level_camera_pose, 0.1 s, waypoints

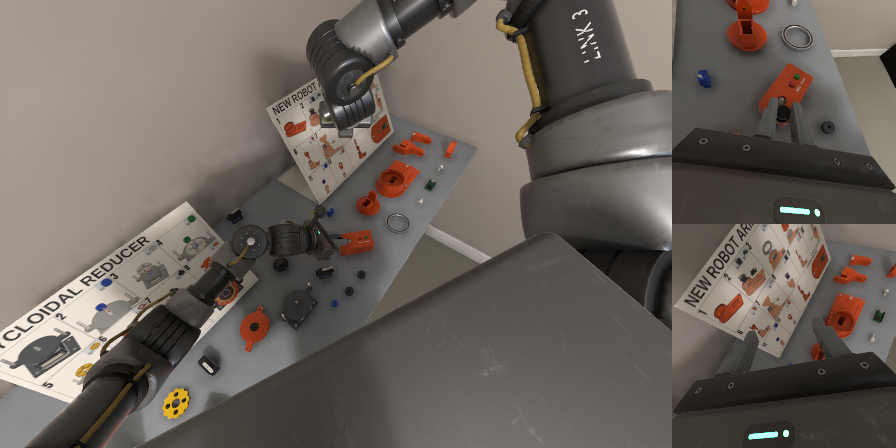R 21 366 569, 0 66 75, 100 0 0, 76. L 12 631 384, 65 64 41, 54 0 -84, 19. Base. Camera 715, 0 82 57, 100 0 0
R505592392500566575600500500076 L503658346565564541554500416019 B500500500

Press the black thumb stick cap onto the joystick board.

R505592392500566575600501499076 L503657346565564541554500416000
